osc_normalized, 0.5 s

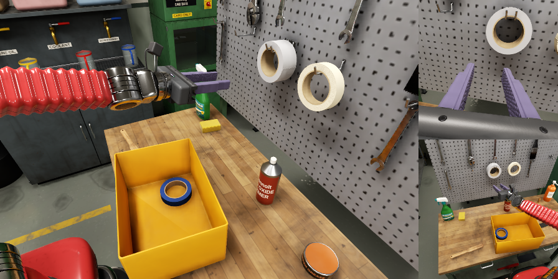R 654 161 407, 97 16 -19, 15 -99 -7, 48. Camera 353 -388 687, 35 71 -62, 90 -44 0

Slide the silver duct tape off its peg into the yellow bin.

[0.495, 0.137, 0.222, -0.101, -0.191, -0.223, 0.25]
